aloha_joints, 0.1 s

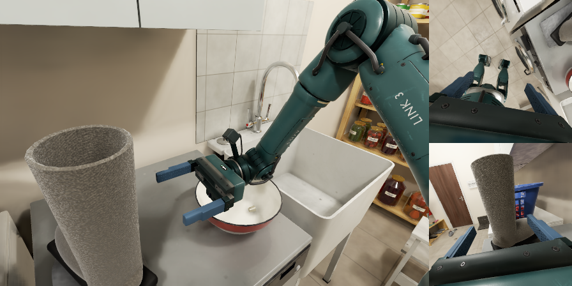R joints -23 130 -45 108 -107 -83 19, 402 -417 1068, 75 66 -1, 66 -75 5, 110. L joints 128 8 -81 96 -51 98 -86, 285 -44 1212, 0 0 -100, 0 -100 0, 110. Torso joints 395. Camera 298 -107 1350, 10 -88 -47, -99 -14 4
[2.235, 0.136, -1.408, 1.673, -0.882, 1.717, -1.494, 1.00, -0.402, 2.274, -0.791, 1.880, -1.870, -1.447, 0.338, 1.00, 0.395]

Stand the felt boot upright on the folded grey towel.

done
